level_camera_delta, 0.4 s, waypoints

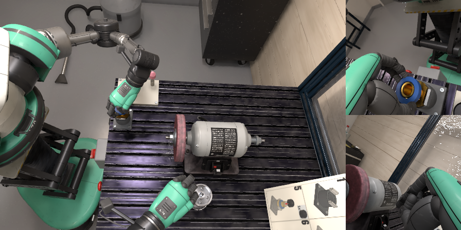R 82 663 154, 43 71 55, 53 -70 49, 0, tips 21 44 80, 17 48 125, 6 44 75, -10 40 66, -22 39 60. L -120 791 436, -2 100 2, 70 0 71, 43, tips 15 -18 124, 23 -76 125, 6 -75 125, -10 -43 56, -22 -42 51. Base. Camera 893, 7 88 46, 100 -8 0

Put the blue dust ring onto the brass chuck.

R501500500t500500500i500500500m500500500r500500500l500500500 L500511500499499499485t501483497i499509498m500509498r501500500l500500500 B500500500
